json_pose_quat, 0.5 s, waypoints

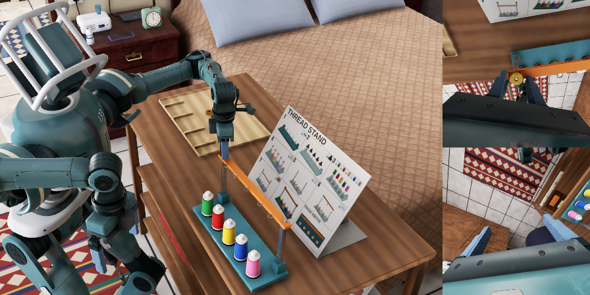R 415 -290 368, 0 0 -100, 0 100 0, 110. L 392 282 227, 0 0 -100, 53 -85 0, 40. Base. Camera 953 -899 1220, -35 72 -60, 90 43 0
{"right": {"position": [0.415, -0.290, 0.368], "rotation": [0.000, 0.000, -1.000, 0.000], "gripper": 0.110}, "left": {"position": [0.392, 0.282, 0.227], "rotation": [0.002, -0.962, -0.273, -0.001], "gripper": 0.040}, "base": [0.000, 0.000, 0.000]}

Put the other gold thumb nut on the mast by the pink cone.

{"left": {"position": [0.393, 0.282, 0.305]}}
